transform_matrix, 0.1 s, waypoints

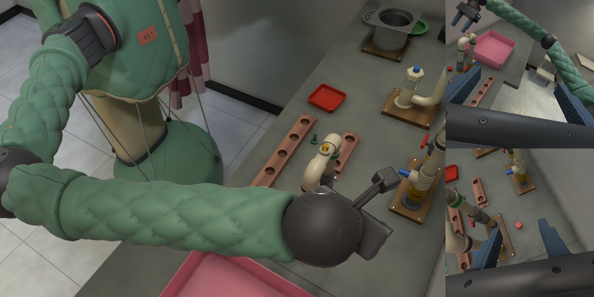R 932 -365 253, 13 66 -74, 98 -20 0, 55. L 560 38 454, 12 -96 -26, -97 -17 18, 110. Base. Camera 954 -723 817, -40 49 -77, 83 56 -8
right matrix: 0.150 0.980 0.133 0.932 0.726 -0.201 0.658 -0.365 0.672 -0.002 -0.741 0.253; gripper: 0.055
left matrix: 0.221 -0.968 0.117 0.560 -0.234 -0.169 -0.958 0.038 0.947 0.184 -0.263 0.454; gripper: 0.110
base: 0.000 0.000 0.000

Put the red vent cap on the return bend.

right matrix: -0.080 0.994 -0.075 0.931 0.735 0.110 0.669 -0.331 0.674 -0.002 -0.739 0.161
left matrix: 0.220 -0.969 0.117 0.560 -0.232 -0.169 -0.958 0.038 0.947 0.183 -0.262 0.454
